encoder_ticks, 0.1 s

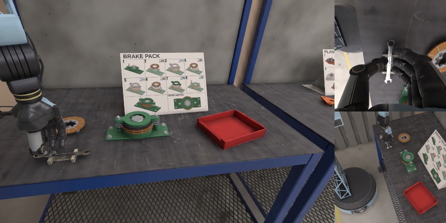R joints -2 67 -8 122 -30 -14 33, 523 -46 51, 6 0 -100, 100 -7 6, 12, tips 0 -18 174, 30 15 177, 0 18 177, -30 16 178. Torso joints 891. Base. Camera -1 -283 447, 84 -24 -49, -25 -97 4
2027,2812,1962,3435,1703,1886,2423,12,0,-18,174,30,15,177,0,18,177,-30,16,178,891,0,0,2048

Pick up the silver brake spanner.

2026,2818,1961,3432,1704,1883,2423,13,0,-20,176,30,18,178,0,19,178,-30,18,179,891,0,0,2048
